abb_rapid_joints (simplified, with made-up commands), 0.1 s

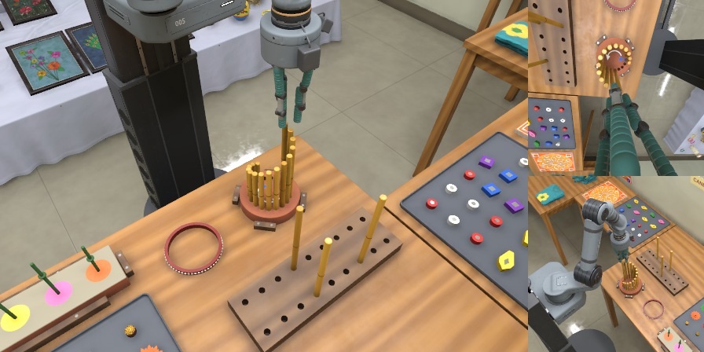R joints 33 -52 23 130 -8 30 57, 462 9 244, 2 0 -100, -71 -70 -1, 24. Torso joints 863. Base. Camera 879 -428 752, -49 44 -75, 67 74 -1
MoveAbsJ [32.9,-52.2,22.9,130.1,-8.0,30.2,57.2], v10, fine, tool0;
g_MoveTo 23.8;
Set_torso [863.1];
Set_base [0.0,0.0,0.0];

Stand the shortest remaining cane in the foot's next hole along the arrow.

MoveAbsJ [33.4,-46.8,25.8,121.5,-9.7,37.0,49.4], v400, fine, tool0;
